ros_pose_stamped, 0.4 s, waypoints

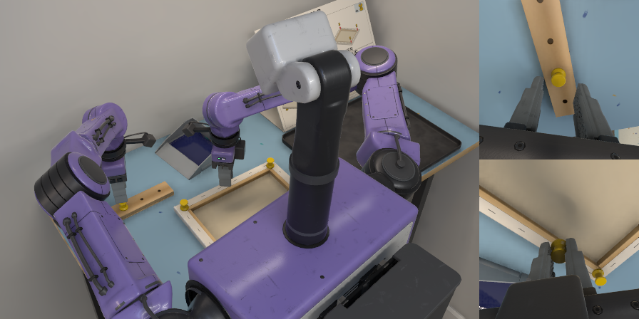R 453 -184 82, 0 -1 -100, -65 76 -1, 18. L 594 30 76, 0 0 -100, -87 49 0, 38. Base. Camera -272 419 1005, 55 -49 -68, -67 -74 -1
right_pose: {position: {x: 0.4533, y: -0.1844, z: 0.0815}, orientation: {x: -0.346, y: 0.938, z: -0.003, w: 0.000}}
right_gripper: {position: 0.0184}
left_pose: {position: {x: 0.5938, y: 0.0301, z: 0.0761}, orientation: {x: 0.505, y: -0.863, z: -0.001, w: 0.002}}
left_gripper: {position: 0.0378}
base: {forward: 0.0000, left: 0.0000, turn_left: 0.000}

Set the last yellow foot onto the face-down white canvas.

right_pose: {position: {x: 0.4536, y: -0.1846, z: 0.0810}, orientation: {x: -0.343, y: 0.939, z: -0.002, w: 0.001}}
right_gripper: {position: 0.0004}
left_pose: {position: {x: 0.5936, y: 0.0311, z: 0.0340}, orientation: {x: 0.504, y: -0.864, z: -0.001, w: 0.003}}
base: {forward: 0.0002, left: 0.0000, turn_left: 0.001}
